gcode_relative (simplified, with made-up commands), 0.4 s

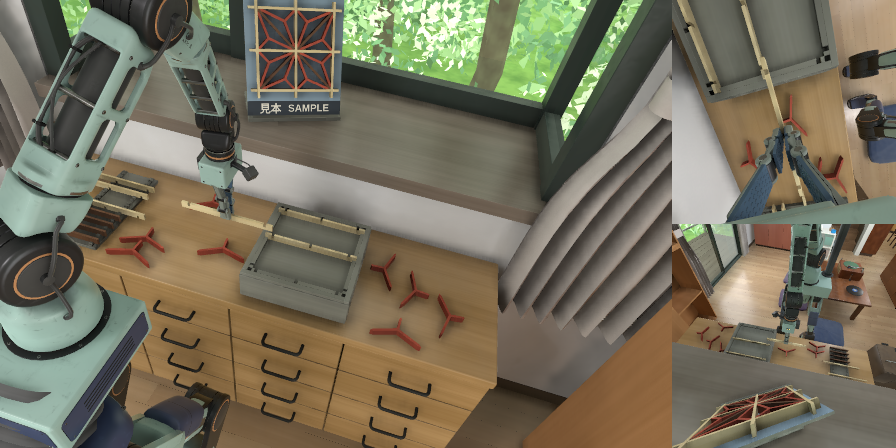R 480 -65 155, 8 0 -100, -100 -1 -8, 5. Base. Camera -269 -451 934, 71 11 -69, 26 -96 12

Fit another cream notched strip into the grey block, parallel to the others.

G91 G1 X-34.3 Y-87.0 Z6.3 A-0.1 B1.7 C0.1 S0.0
